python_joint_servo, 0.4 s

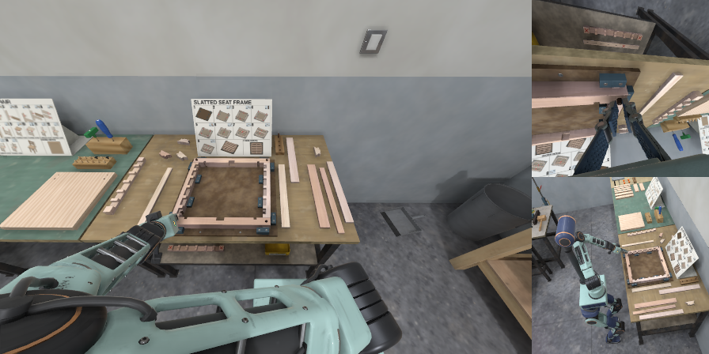R joints -107 50 -41 113 -68 7 128, 326 498 71, 63 25 -74, -38 93 -1, 13. Torso joints 354. Base. Head 0 49. Camera -3 134 688, 66 0 -75, 0 -100 0
arm.servo_j([-1.869, 0.874, -0.713, 1.975, -1.186, 0.122, 2.240])
arm.gripper.move(0.013)
torso.move(0.354)
base.move(0.000, 0.000, 0.000)
head.move(-0.001, 0.851)

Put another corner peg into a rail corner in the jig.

arm.servo_j([-1.857, 0.873, -0.698, 1.969, -1.183, 0.130, 2.230])
arm.gripper.move(0.024)
head.move(-0.001, 0.849)
